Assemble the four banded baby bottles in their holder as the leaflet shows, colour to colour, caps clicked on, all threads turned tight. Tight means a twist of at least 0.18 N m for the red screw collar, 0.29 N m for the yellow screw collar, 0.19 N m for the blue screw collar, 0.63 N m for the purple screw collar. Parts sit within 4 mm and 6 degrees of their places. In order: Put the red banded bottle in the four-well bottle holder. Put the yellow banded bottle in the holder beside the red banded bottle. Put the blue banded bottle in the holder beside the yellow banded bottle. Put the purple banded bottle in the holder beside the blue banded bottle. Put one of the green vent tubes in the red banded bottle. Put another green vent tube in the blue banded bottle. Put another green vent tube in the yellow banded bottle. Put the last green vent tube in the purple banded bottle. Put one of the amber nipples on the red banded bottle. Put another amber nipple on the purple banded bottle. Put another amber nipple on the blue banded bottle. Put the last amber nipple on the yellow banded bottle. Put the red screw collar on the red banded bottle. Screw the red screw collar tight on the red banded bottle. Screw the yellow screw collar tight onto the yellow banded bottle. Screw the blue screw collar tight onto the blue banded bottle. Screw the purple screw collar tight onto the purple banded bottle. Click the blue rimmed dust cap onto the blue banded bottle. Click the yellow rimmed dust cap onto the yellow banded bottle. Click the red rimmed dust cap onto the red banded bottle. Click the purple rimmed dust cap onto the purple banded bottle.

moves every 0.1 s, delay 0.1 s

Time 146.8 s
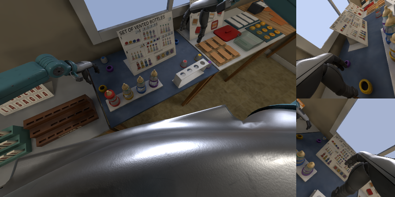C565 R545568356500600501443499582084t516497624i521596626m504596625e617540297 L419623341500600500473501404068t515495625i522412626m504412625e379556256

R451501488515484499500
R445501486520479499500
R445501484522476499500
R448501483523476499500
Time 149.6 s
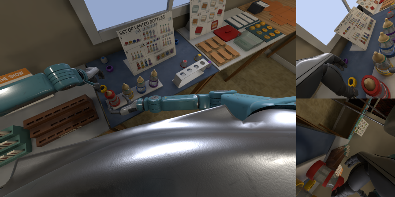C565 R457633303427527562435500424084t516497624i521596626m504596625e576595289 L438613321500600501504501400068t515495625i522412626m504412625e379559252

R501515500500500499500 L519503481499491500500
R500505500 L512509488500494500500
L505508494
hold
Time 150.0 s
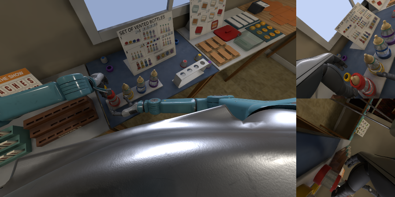C565 R457639303427527562435500424084t516497624i521596626m504596625e574598285 L445614314500600501516501401068t515495625i522412626m504412625e383563256

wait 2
L500500500
R499501502t500502500i500499500m500497500 L500502500
R491504509t500505500i500497500m500495500 L500509501
R482507517m500495500 L500517501
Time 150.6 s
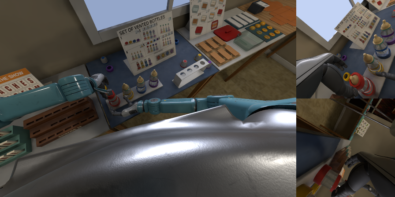C565 R457639303427528562435500424083t516498625i521595626m504596625e574598285 L445615314500600500516500401068t515495625i522412626m504412625e383564256

R474509523t499504500i500497500m500495500 L500521501
R471510525t499504500i500497500m500495500 L500522501
R472510524t500504500i500497500m500495500 L500520501
R475510522t500504500i500497500m500495500 L500516500
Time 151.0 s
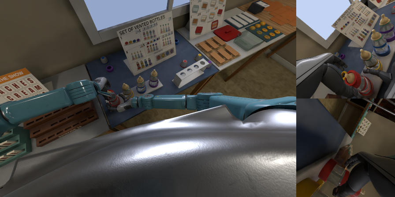C565 R447642312427527562435500424072t515503625i521591626m504589625e562598288 L445623314500600500516500401068t515495625i522412626m504412625e384568255

R480508517t500504500i500497500m500495500 L500509499
R485505512t500504500i500497500m500495500
R492502507t500504500i500497500m500495500
Rt500504500i500497500m500495500
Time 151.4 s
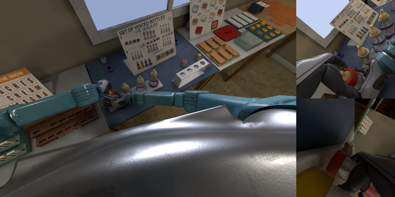C565 R439646320427527562435500424062t515508625i521588626m504583625e549597290 L445627314500600500516500401068t515495625i522412626m504412625e385570254

Rt500504500i500497500m500495500
Rt500504500i500496500m500495500
Rt500504500m500495500
Rt500504500i500496500m500495500
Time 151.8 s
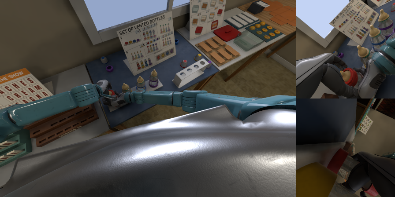C565 R438646320427528562435500424053t515513625i521584626m504576625e548596290 L445627314500600500516500401068t515495625i522412626m504412625e385570254

Rt500504500i500496500m500495500
Rt500504500i500495500m500495500
Rt500504500i500495500m500495500
Rt500504500i500494500m500495500 Lt500498500i500503500m500505500
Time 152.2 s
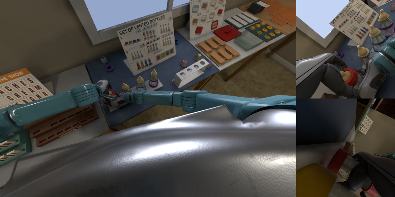C565 R438646320427528562435500424042t515517625i521579626m504570625e548596290 L445627314500600500516500401068t515495625i522412626m504412625e385570254

Rt500505500i500494500m500495500
Rt500505500i500493500m500495500 Li500503500m500505500
Rt500505500i500493500m500495500 Lt500498500i500503500m500505500
Rt500499500i500499500m500495500 Lt500498500i500503500m500505500
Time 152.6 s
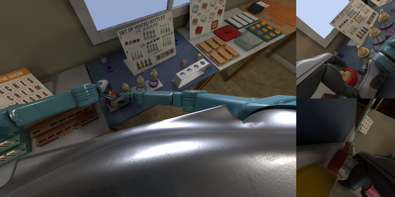C565 R438646320427528562435500424031t515522625i521572626m504564626e548596290 L445627314500600500516500401063t515494625i522415626m504416625e385570254

Rm500495500 Lt500498500i500504500m500505500
Rm500494500 Lt500498500i500504500m500505500
Rm500494500 Lt500497500i500504500m500505500
Rt500502500i500498500m500499500 Li500505500m500499500
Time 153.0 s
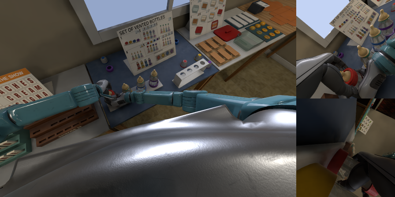C565 R438646320427528562435500424029t515521625i521571626m504558626e548596290 L445627314500600500516500401056t515492625i521419626m504422626e385570254

Rt501513498i500491498m500498498 Lt500497500i500506500m500499500
Rt502523494i500485496m500496497 Lt500497500i500501500
Rt503528491i499483494m500492495 Lt500496500
Rt502524493i499486496 Lt500501500
